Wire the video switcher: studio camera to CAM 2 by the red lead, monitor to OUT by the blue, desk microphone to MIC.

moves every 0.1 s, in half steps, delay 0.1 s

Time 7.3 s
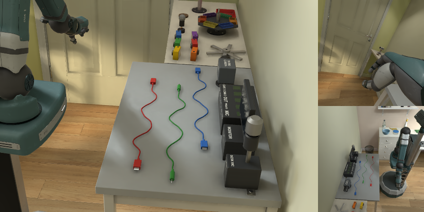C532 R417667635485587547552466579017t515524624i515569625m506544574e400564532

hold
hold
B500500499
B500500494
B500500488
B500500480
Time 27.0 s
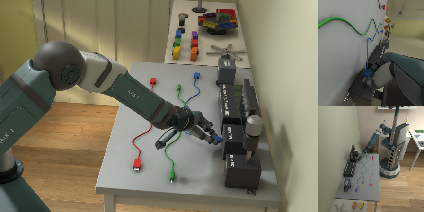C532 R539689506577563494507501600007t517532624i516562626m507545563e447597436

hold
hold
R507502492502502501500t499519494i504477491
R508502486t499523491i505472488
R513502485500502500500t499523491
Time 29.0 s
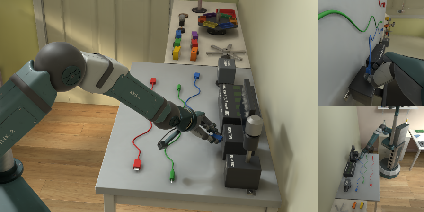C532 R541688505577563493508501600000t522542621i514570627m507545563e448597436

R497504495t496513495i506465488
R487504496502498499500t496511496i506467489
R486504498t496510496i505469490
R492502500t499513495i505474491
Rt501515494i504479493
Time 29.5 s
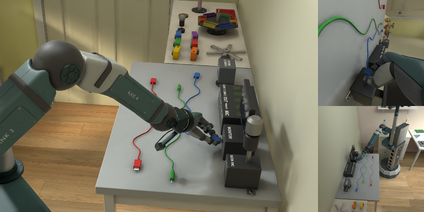C532 R539689505578563494507500600005t518535624i515564626m507545563e447596436

Rt500511496i502486496
Rt500506498i500491497
Rt501508498
Ri501491498
R498498501497500503500i501492498
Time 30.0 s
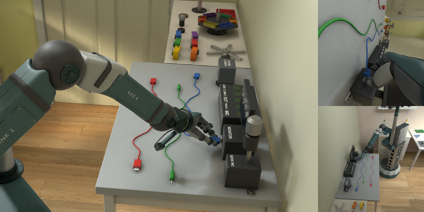C532 R539689505578563495507500600007t518532624i515563626m507545563e447596436

R497498503494498505500
R495496503494498505500
R494496505494498505500
hold
R498498501498500501500
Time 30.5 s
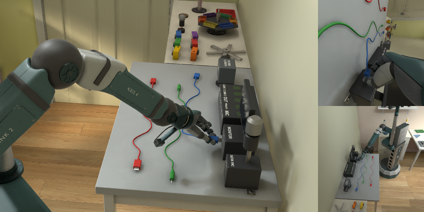C532 R538688506575565493506504600006t519533624i515564626m507545563e446596436

hold
hold
R481502501501500502500
R458502502503498505500
R436502504505498506500
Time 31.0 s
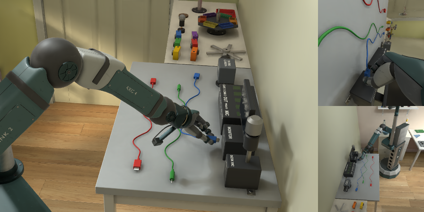C532 R535689506574567493505504600006t519533624i515564626m507545563e446595436

R426504503507498506500
R432512503505498506500t500509497i501490498
R447520503505498506500t501511496i501489497
R470526504t500509497i501490498
R485528502t500507498i501491498
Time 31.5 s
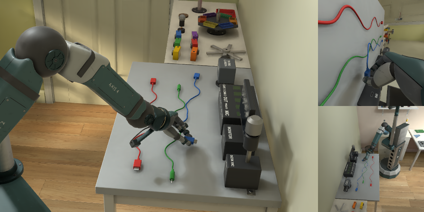C532 R519692507571570497504500600006t519534624i515564626m507545563e440589436

R496524501
R498520499i501490497
R500512500
hold
Rt501510497i501490497
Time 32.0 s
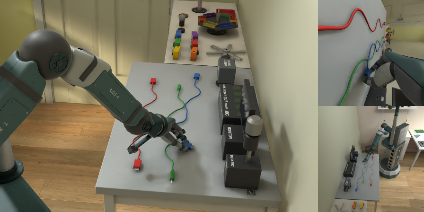C532 R518697507571570498503500600006t519533624i515564626m507545563e441592438

Rt500507498i501491498
Rt501506498i501493498
Rt500502499i500497499
Rt500499500i500501500
Rt500497500i500503500
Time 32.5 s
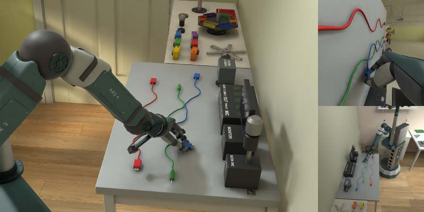C532 R518697507571570498503500600007t518533623i515565626m507545563e441592438

Rt500497500
hold
R500496500t500493501i500505500m500500501
R500478500t499491501i500504499m500499505
R500456500t498493501i500502499m500499506
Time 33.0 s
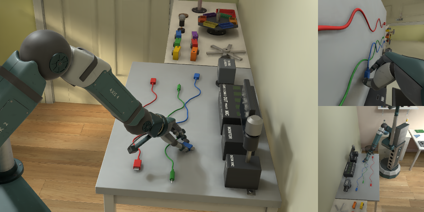C532 R518696507571570497503500600014t518528624i515570626m507545563e441592438

R498444499t498497500m500500506
R498448499i500499500m500500506
R500468500m500500502
Rt499500500m500500502
Rm500500502
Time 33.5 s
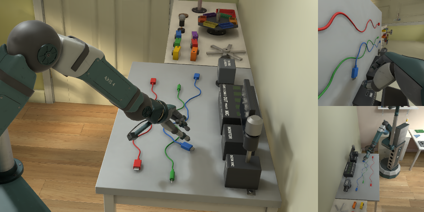C532 R518685507571570498503500600018t516524624i515571625m507544571e437586434

hold
R500498500501502502500
R502498501503508511500m500500502
R504496501506516521500
R506496500511524532500
R508496500513532539500
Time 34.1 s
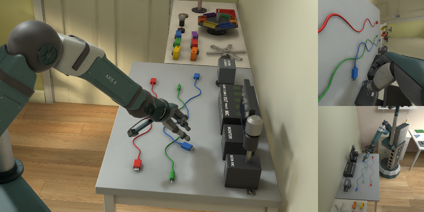C532 R518685507565576496509498600018t515524624i515570625m507544574e437586434

R510496501513536541500
R510498501513536539500
R509498498512538539500
R509498498512538537500
R508498500510534530500
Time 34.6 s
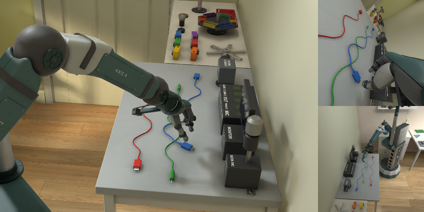C532 R520685507532594490542496591018t515524624i515570625m507544574e440588434

R506498500506526523500
R504498499502516513500
hold
hold
hold
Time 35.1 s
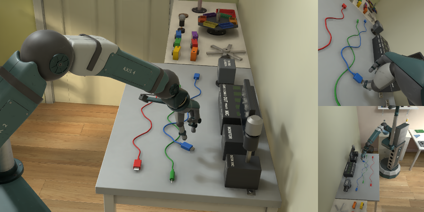C532 R520685507512599490559501580018t515524624i515570625m507544574e442591435

R496514501
R493530502500498500500
R493540502
R495540503
R496536501
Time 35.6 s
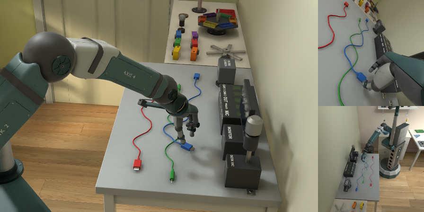C532 R519690508512599490559501581018t515524624i515570625m507544574e443592436

R498528499
R500514500
hold
hold
hold
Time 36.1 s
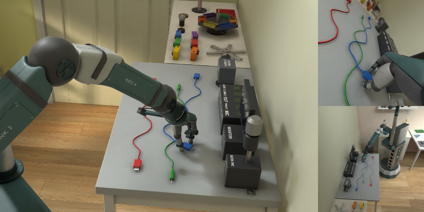C532 R519696508512599490559501581018t515524624i515570625m507544574e444595438

Rt500504500i500495500
hold
Rt500504500i500494500
Rt500504500i501494500
Ri501494500
Rt500504500i501494500
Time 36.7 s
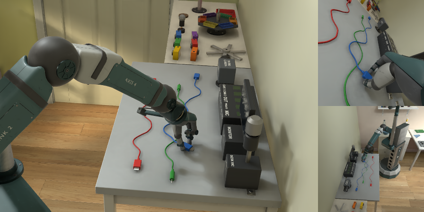C532 R519696508512599491559501581011t515528624i515564626m507544574e444595438

Rt500501500i500498499
Rt500503499i500497498m500500498
R499502502499494496500i500497499m500500497
R499502504495484490500t500505499i500495499
R496500505489472482500m500500497
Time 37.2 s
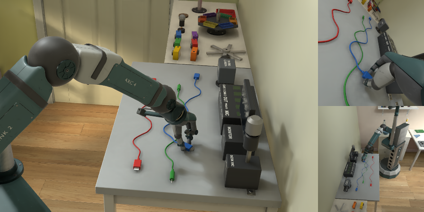C532 R519697508515598490556500583009t515529624i515562625m507544572e444595438

R495500509487462473500
R495502509486460469500
R495504509487460465500
R496504507488460461500
R494504507491462458500
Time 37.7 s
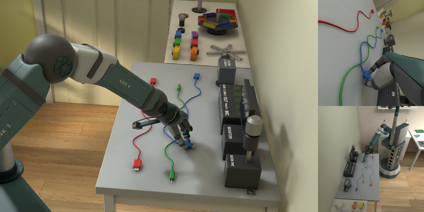C532 R519697510544589489525500597008t515529624i515561626m507544570e442594439

R494504507494466457500
R494506505497470453500
R495506503498476456500
R495506503501482463500
R498504501499488475500
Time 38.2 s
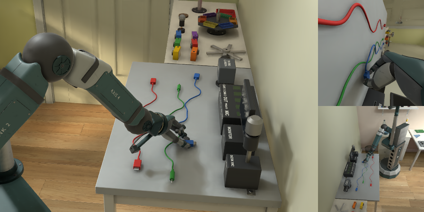C532 R519697512577564502498500600008t515529624i515561626m507544570e441594440

R500504500500494487500
R500504500
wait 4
Rt501506499i501494499
Rt501512497i502489497m500500498
Rt502518495i503483494m500500497
R502496501t502520494i503481493
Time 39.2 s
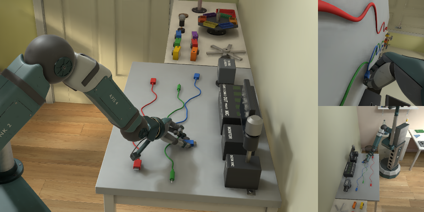C532 R519697512582557505494500600008t515529624i515561626m507544570e442596441

R505476497499502502500m500500497
R512456493m500500497
R537454482500508506500
R560468474499514510500m500500497
R561482476497512510500
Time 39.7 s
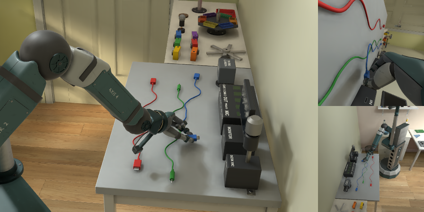C532 R523691510580559502497500600007t515530624i515560626m507544565e441592438

R549492483498510506500
R534496489
R527500493500504500500
hold
hold
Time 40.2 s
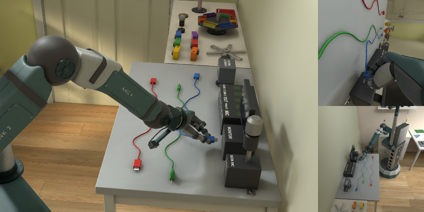C532 R535688506577563495505501600007t515530624i515560626m507544563e445594436

R500498500
hold
hold
R504498501501502502500
R508498502503504503500
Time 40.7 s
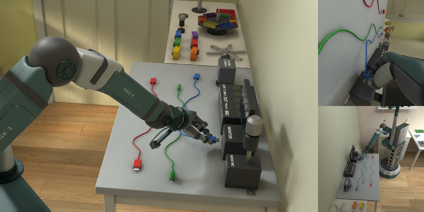C532 R535688506577563495505501600007t515530624i515560626m507544563e445594436

R512498501505506504500
R513500500505506506500
R513498500503504505500
R513498500503504503500
R511500499
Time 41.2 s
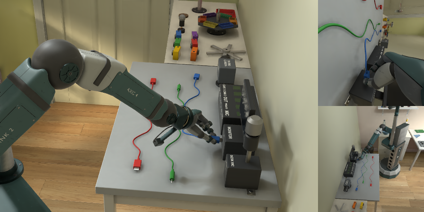C532 R538688507574567494509498600007t515530624i515560626m507544563e446596436

R509500498
R506500500
hold
hold
R506502495500500500500t502526490i505475490m500501500
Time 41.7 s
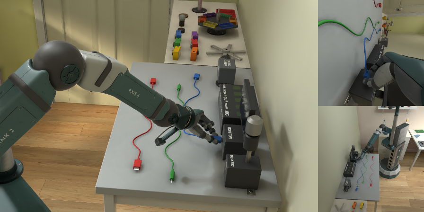C532 R539688506574567494510498599007t516530624i515560626m507544563e447596436

R507502490500502500500t502527489i505474488
R510502488t502527489i505473488
R512502489
R515502490500502500500
R518502489
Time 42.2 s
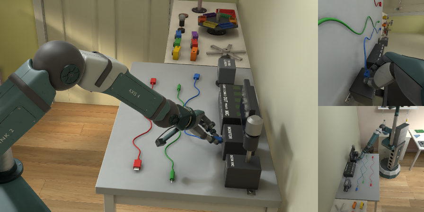C532 R540688505574567493511498599006t516533624i517562626m507545563e447596436

R518504487500502500500
R519504485
R522504483500504500500
R524504482
hold
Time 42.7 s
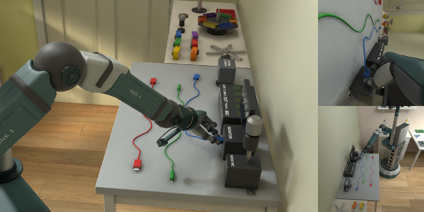C532 R541688505574567493512497599005t516533623i517563626m507545563e448597435

R523504484
R520504489
R515504492500500500500
R511504497
R508504500
R509504498500500500500
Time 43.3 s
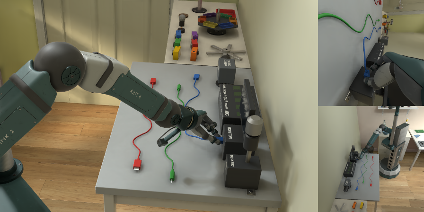C532 R541688505574567493512497599006t516533624i517562626m507545563e448597435

R509502496
R509502498
hold
R507502498t503523492i503476490
R503502497t502518494i502482493m500500499
R497502497t501512497i501488496
Rt501504499i501496499m499500500
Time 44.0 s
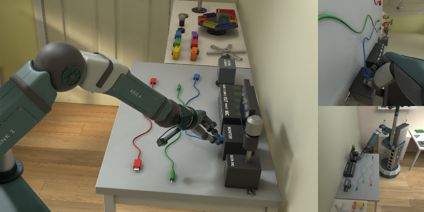C532 R541688506574567493511497599007t514531624i516560625m507545563e448597436

R499502498500500500500t501499500i501501500m500500501
Rt501498500i501503500
Rt501497500i500503500
R501500496i500502500
R501498496t501499500
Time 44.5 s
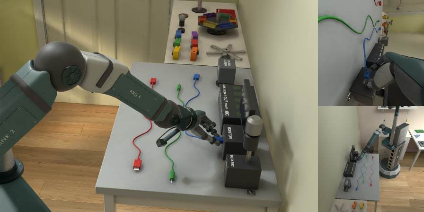C532 R540688505574567493511497599011t514528624i517564626m507545563e447597436

R498486499
R492474500t500497500i500505500m500499502
R475460499504500501500m500499505
R457452496508502507500t500497500i499504499m499498507
R450452485520512516500m499499507
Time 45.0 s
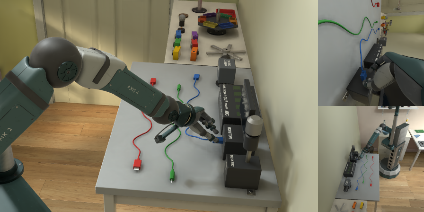C532 R538684505574567494511496599016t515525624i516568626m507544565e445593434

R453458474533524524500i499500500m499500506
R463466468538530528500m500500502
R470474468539530530500m500500502
R474480467539532530500
R477482466540532528500
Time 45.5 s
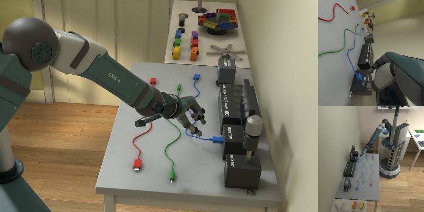C532 R526674499558582501534474591017t515524624i515570626m506543573e437581427

R477484466538530528500m500501501
R479486467538530528500
R482488470533526524500
R486490477526520518500
R491494487514512510500
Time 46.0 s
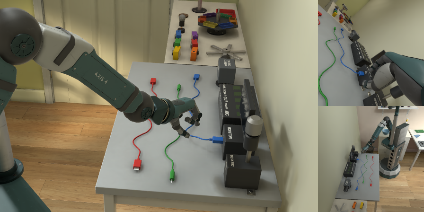C532 R520671492539590518564459565018t515524624i515570626m506544574e432575421

R497498495505504504500
hold
R500500500
hold
Rt500496501i499505501
Rt500485502i499517501
Rt500474501i499527500
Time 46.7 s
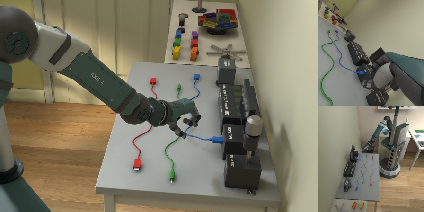C532 R518670490536591522569458559019t515524624i515571626m506544574e431574419

Rt501472499i501527498
Rt501478497i501520497
Rt500486497
hold
hold
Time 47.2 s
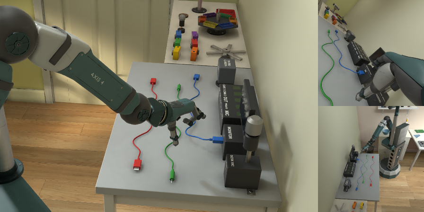C532 R518670490536591522569458559068t515491624i515604624m506544574e431574419

Rt500499500
hold
hold
R499504496504506507500t500511502i500495502
R500508494510512515500t500512501i500489501
R499510489517518522500t500512501i500489501
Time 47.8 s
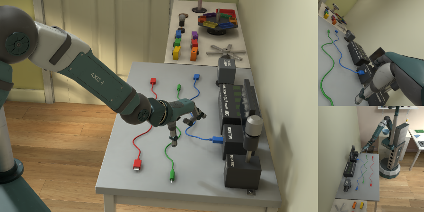C532 R518670490535591523570459558069t515490624i515604624m506544574e431574419

R498512487519522526500t500509497i500488496
R498514485521524527500t500510492i500488489
R498514485521524527500t500513484i500486483
R500514487521524527500t501511485i501489486
R498514487521526529500t501511489i501490492
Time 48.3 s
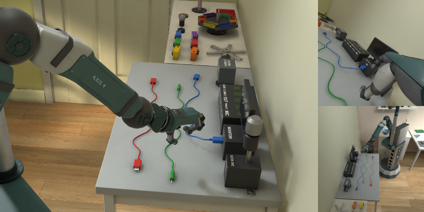C532 R517674487519592534588469536038t515510617i515582615m506544574e432574419

R498514485521526527500t501511495i501490498
R498514485519526526500t501508498i501495500
R500514485519526526500t501503499i501495500
R500514487519526526500i500496500
R499512489517524522500i500496500
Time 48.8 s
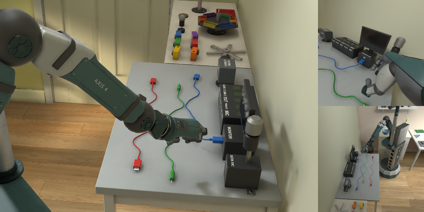C532 R516677484506587548599488509018t517524606i517570608m506544574e433575418

R498508491512518516500t500502500
R500504494506510508500t500504500
Rt500504500
Rt500501500i501498499
R500500500500500500500m500500497
